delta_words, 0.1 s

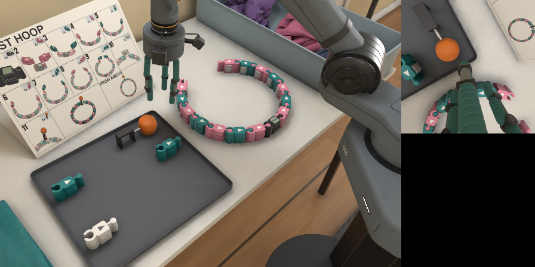R -85 662 771, -7 100 0, -81 -5 58, 53. Base. Camera 766, 2 73 68, 100 -3 0

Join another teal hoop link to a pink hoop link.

R left 41 up 1 near 49 cw 1 tipleft 2 B500500500
